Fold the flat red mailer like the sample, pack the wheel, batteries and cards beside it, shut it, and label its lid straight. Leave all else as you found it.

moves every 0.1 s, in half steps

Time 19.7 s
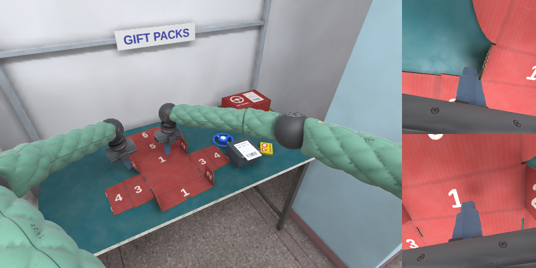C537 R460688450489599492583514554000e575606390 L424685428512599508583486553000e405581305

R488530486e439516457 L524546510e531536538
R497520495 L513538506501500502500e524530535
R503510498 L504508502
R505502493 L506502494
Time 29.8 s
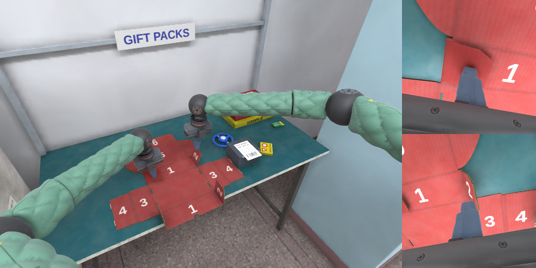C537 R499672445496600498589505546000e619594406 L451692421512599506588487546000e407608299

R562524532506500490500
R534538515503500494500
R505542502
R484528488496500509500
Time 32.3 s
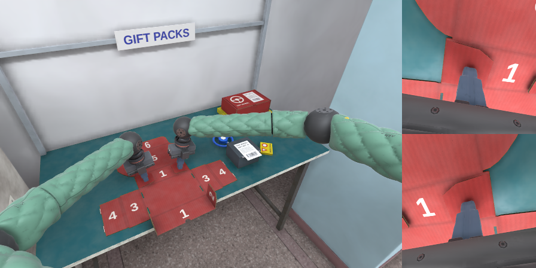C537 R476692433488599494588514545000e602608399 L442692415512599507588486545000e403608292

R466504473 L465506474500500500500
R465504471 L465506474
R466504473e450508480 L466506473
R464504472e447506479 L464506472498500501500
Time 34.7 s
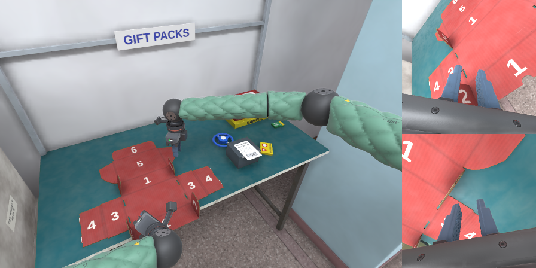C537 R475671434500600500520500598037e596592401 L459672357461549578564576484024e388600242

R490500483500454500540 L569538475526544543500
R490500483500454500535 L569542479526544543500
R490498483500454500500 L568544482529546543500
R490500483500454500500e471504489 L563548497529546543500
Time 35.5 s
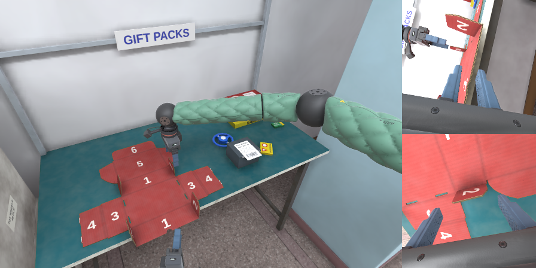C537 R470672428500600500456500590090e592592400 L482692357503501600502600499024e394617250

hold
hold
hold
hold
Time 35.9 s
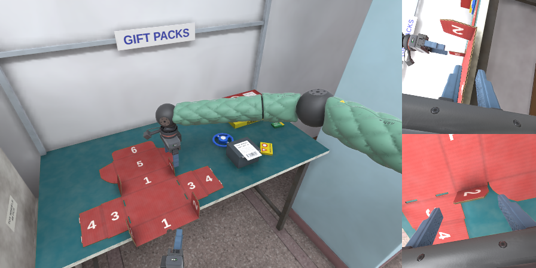C537 R470672428500600500454500589090e592592400 L483693357506500600500600500024e394618251

hold
hold
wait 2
R465498462 L494496517502498499500
R427502429e415516463 L485494538
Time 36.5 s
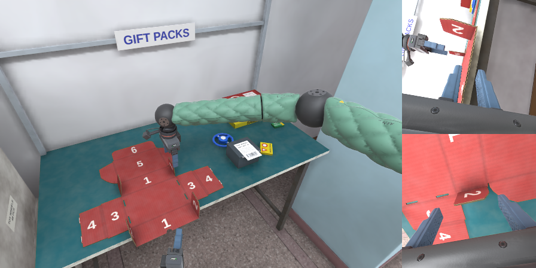C537 R467672425500600500455500589090e590592399 L482693359505500600500600500024e394618251

R411512412e400518453 L481496543
R417518414e402526450 L481496539500500500476
R419524415500500500500e401528443 L489496525
R421522418e403528438 L499496507
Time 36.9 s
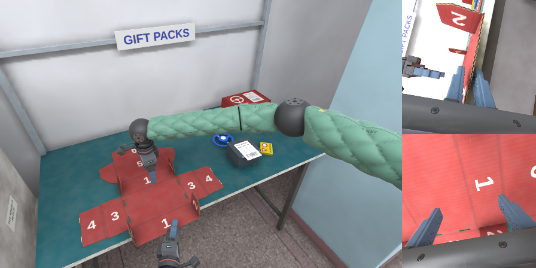C537 R447677407501600500454500589090e571595390 L478693367505499600501600501005e394617254

R415514424e397526427 L503498498501500502500
R411510428e391522417
R429504448
R449498467
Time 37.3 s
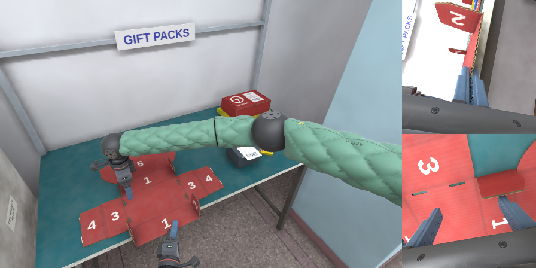C537 R429680393501600500455501589090e553598377 L478693367505499600500600501002e394617255

R470496483
R489496493
R519494510
R549492525
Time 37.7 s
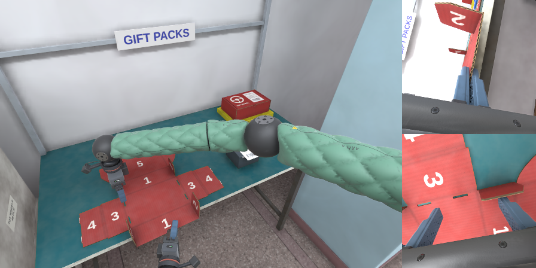C537 R426680391500600500454500589090e550599375 L478693367505499600500600501002e394617255

R570488546e545498539
R580484560e557494544
R581480569e555496540
R577480571e554496534
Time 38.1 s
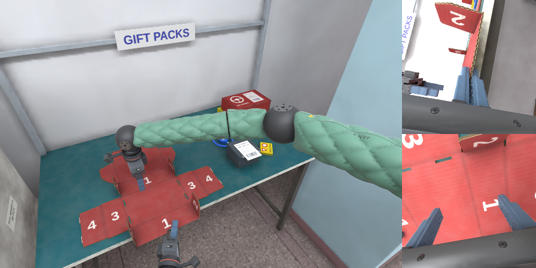C537 R442677404500600500454500589090e566596387 L478693367505499600500600501002e394617255

R574478573e546496529
R575478575e547498526
R579482570e547498526 L502496499
R583486566e551500526
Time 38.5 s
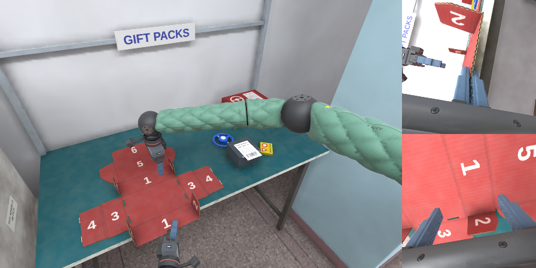C537 R458674420500600500454500589090e581593396 L478693367505499600500600501002e394617254

R572492551e545506518
R557500536e531510510
R532520516e502518499
R511538503500500500486
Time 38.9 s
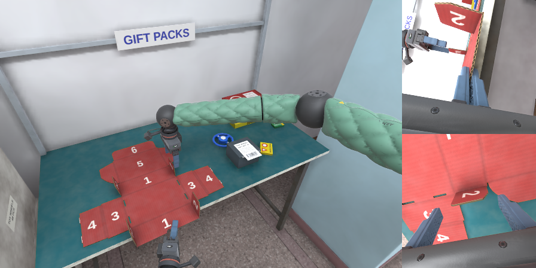C537 R471675429500600500454500589090e592593400 L478693367505499600500600501002e394617254

R501546497
R499542503
R501524502
L504496500499500498500
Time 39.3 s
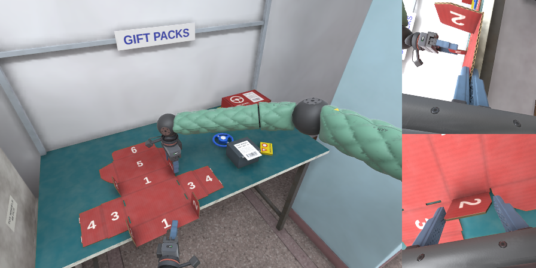C537 R470684429500600500454500589076e590599398 L478693367505499600500600501002e394617254

R506496494 L503490501489500493500
R507494492 L502486499477500488500
R507496489 L500480500467500482500e483454491
R507496489 L498480504460500479500e484446495
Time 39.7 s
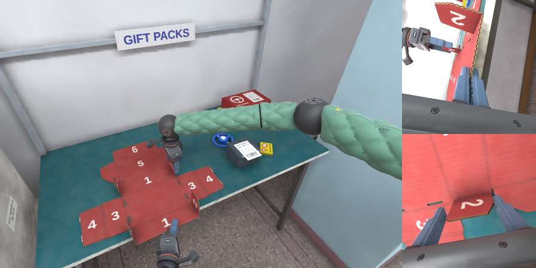C537 R471684428500600500455500589076e592598399 L478691367506515599508599485002e392611252

R507490489 L498478508457498476500e485444497
R507482484 L497478511454496476500e486442503
R511476478 L495478512452496476500e486436512
R513474474 L496480514455498477500e490438524
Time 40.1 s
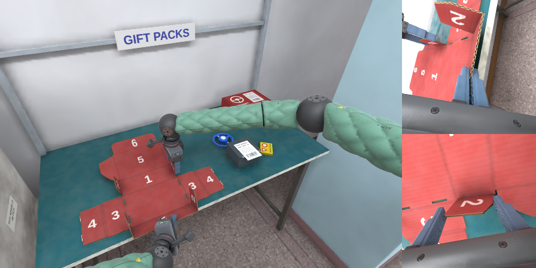C537 R472681426500600501455499589076e594597400 L478687368512545588523585453002e388598250

R515474473 L494482515458498478500e493436532
R515476473 L493482516460496479500e497436539
R514480472 L494486517463494480500e498448538
R514484472 L494488517464496481500e501460534
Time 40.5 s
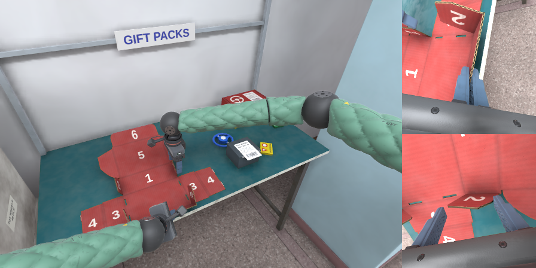C537 R474676421499600501455499589077e598594402 L477684370521568570535562430002e387583256

R515488471 L491490517466496480500e504458539
R515490471 L491492517467496482500e506456547
R515494471496500498500 L493492516468494484500e508450555
R515498473e489508497 L493494516471494485500e515444563
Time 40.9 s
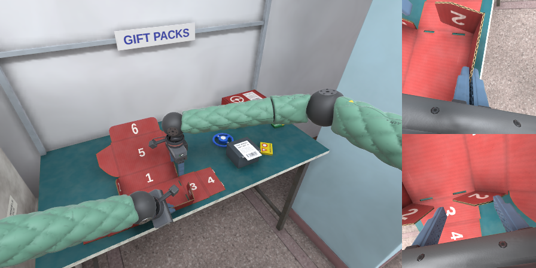C537 R477674416499600501455499589076e601593403 L475682373531581550541536416002e388572264

R513500474e494504497 L491496517473494485500e518448564
R515502473 L491498517474494487500e515472551
R516506472 L491498517474494487500e508502535
R517510470 L492498514475494489500e504530519
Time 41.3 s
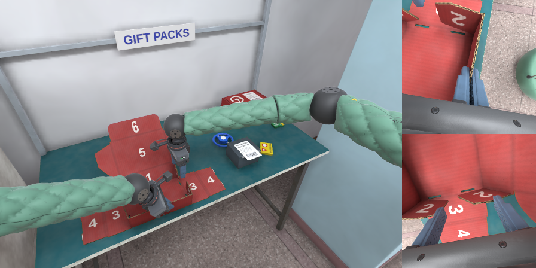C537 R479673412499600502455498589076e604591403 L474681376540586531544512411002e390564272

R518512467 L494498513478494489500e504532519
R519516469 L497498506487496494500e503524514
R515518478
R512520481
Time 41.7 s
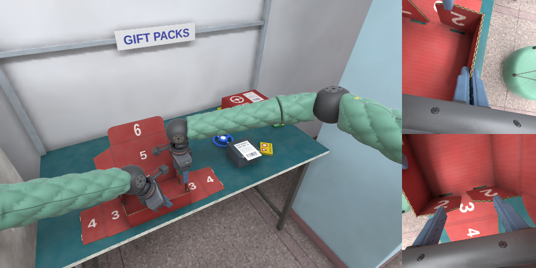C537 R482674406499600501454498589076e606591404 L473681378544587523545501411002e390567274

R513522486496500498488
R509522492
R505520497 L502498499498498501522
hold
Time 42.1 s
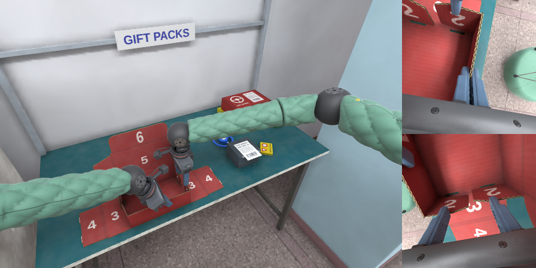C537 R483676404500600501454499589064e607592404 L473681378544587524546501411002e391567274

hold
R504516500 L502498496
L500490496500500500500e500516496
L486466492500498500500e491522468
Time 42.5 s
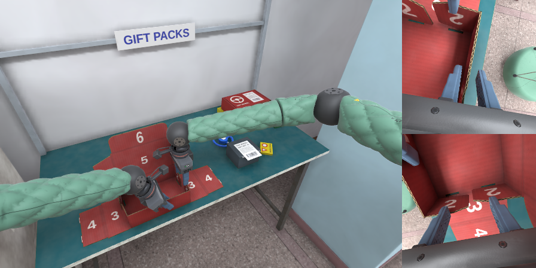C537 R482676404500600500454500589063e607593404 L473681377544587524546501411024e390568273

L466444485496492500500e487510448
L438440480490474503500
L418454477484456504500
L409472481481444506500e491506443
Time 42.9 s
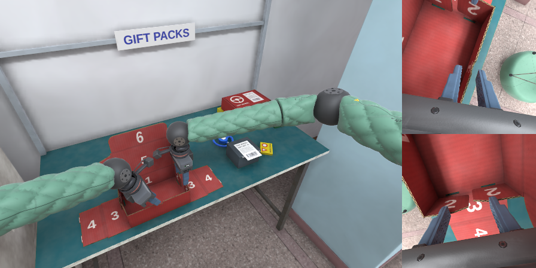C537 R482676404500600500454500589063e606593404 L459670374537589525563496422024e387566258

L411492484477438508540e494510465
L408498483474436508540e498502480
L409496485477436508537e500486491
L410500482477436508500e500496491
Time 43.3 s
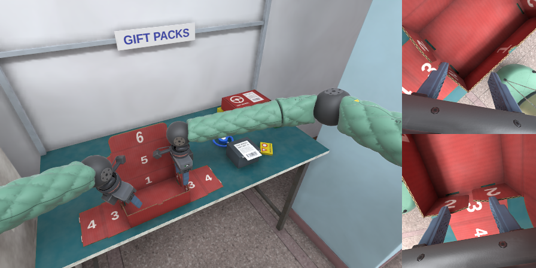C537 R483676405500600500454500589063e607593404 L439669371520595523592490461070e386566250

L411494481477436508500e501492502
L410496480477436508500e501498506
L410494480477438508500e499510503
L409500478477438508500
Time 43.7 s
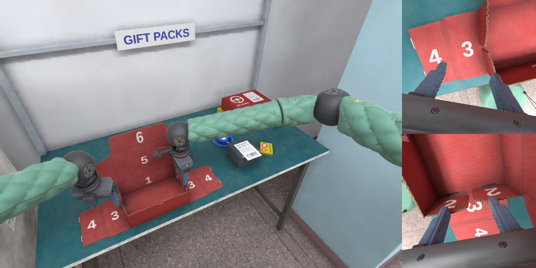C537 R483676405500600500454500589063e607593404 L418669367506599512599493510070e385566246

L406506473477440508500
L405520466481456511500
L403538458485472513500e500510509
L410556455489486513500e500514509
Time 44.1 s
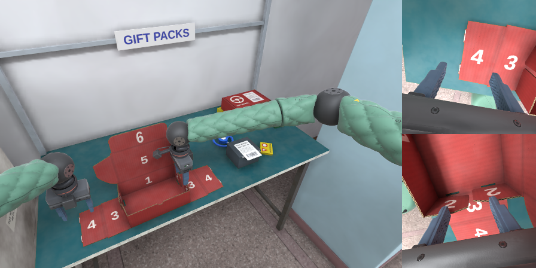C537 R482676404500600500454500589063e607593404 L397674360496600498590504544070e385568245

L424566460495496512500
Re485518494 L449568471498500508500e500536512
L475554484498502505500e502536520
L492526493
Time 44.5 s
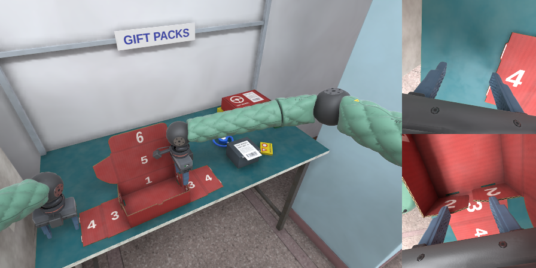C537 R482676404500600500454500589063e607593404 L384689354491599495589511545070e385573244

hold
L503496498
hold
hold
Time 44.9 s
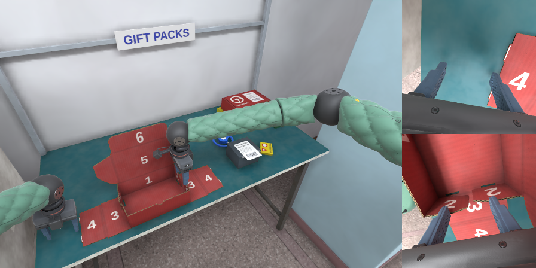C537 R483676405500600500454500589063e607593404 L384689353490599495589511545070e385574244

L502506499500498500500
L503514501499496498500
L506512503
L510506506
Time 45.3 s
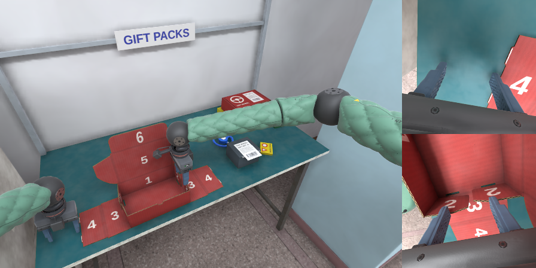C537 R483676405500600500454500589063e607593404 L384692354491599494588511547070e385575246

L512500505
L511496503
R503516498 L510484501
L508470502
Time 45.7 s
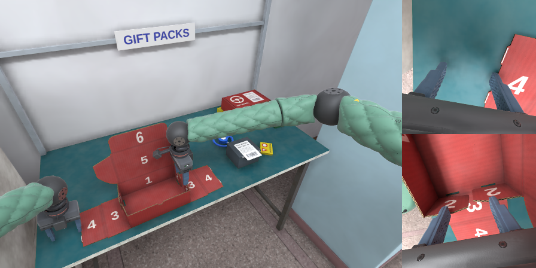C537 R482676404500600500454500589063e607593404 L385692354491599494588511546069e385575246

L512458505
L515452506
L518448508
L524446510e499486510
